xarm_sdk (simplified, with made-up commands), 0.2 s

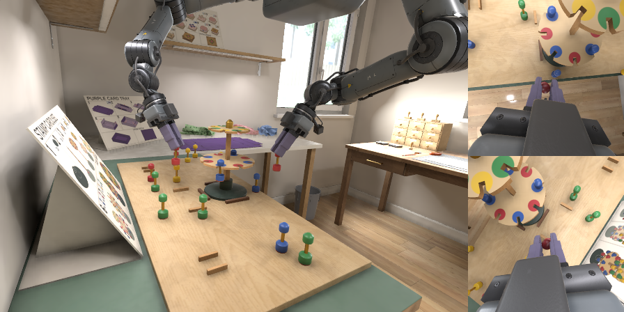R 406 -61 168, -35 40 -85, 75 66 0, 19. L 132 85 165, 51 -15 -85, -27 -96 1, 19. Base. Camera 631 659 335, -50 -83 -25, -87 50 6
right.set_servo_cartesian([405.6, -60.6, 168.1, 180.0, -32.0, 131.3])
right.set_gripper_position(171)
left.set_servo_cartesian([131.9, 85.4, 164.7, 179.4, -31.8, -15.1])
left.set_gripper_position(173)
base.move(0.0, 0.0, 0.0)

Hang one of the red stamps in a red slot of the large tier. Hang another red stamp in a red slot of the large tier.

right.set_servo_cartesian([384.1, -31.5, 160.1, 180.0, -32.0, 140.3])
right.set_gripper_position(0)
left.set_servo_cartesian([132.3, 41.2, 166.7, 179.9, -32.1, -7.8])
left.set_gripper_position(0)
base.move(0.0, 0.1, 0.0)
